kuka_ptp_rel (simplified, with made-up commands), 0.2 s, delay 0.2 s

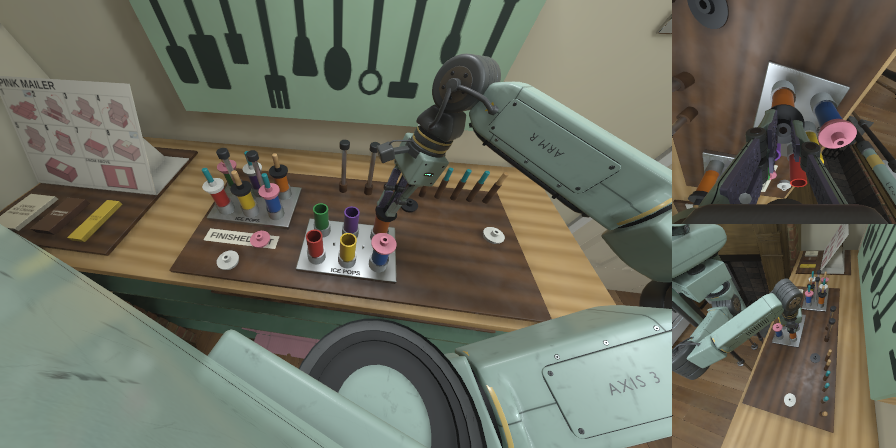R joints 59 103 -69 118 -55 94 -59, 579 72 149, -15 21 -97, -82 -58 0, 15. Torso joints 612. Base. Head 26 52. Camera 223 33 514, 55 27 -79, 44 -90 0

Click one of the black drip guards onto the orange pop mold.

PTP_REL {A1 -1.08, A2 2.66, A3 -0.24, A4 1.83, A5 -1.97, A6 -0.17, A7 2.38}
GRIP(0.3)
